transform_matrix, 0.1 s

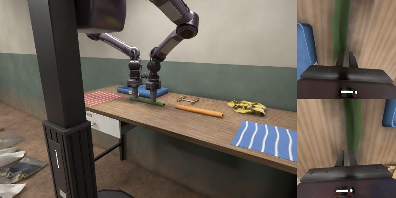R 425 -70 887, 1 0 -100, 100 1 1, 15. L 426 76 887, 1 0 -100, -100 -1 -1, 15. Base. Camera -459 -627 1202, 80 54 -28, 56 -83 0
right matrix: -0.006 1.000 0.006 0.425 1.000 0.006 -0.003 -0.070 -0.003 0.006 -1.000 0.887; gripper: 0.015
left matrix: 0.009 -1.000 0.006 0.426 -1.000 -0.009 -0.001 0.076 0.001 -0.006 -1.000 0.887; gripper: 0.015
base: 0.000 0.000 0.000

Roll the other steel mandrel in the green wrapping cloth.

right matrix: -0.008 1.000 0.003 0.434 1.000 0.008 -0.004 -0.070 -0.004 0.002 -1.000 0.884
left matrix: 0.009 -1.000 0.000 0.434 -1.000 -0.009 -0.002 0.076 0.002 0.000 -1.000 0.886
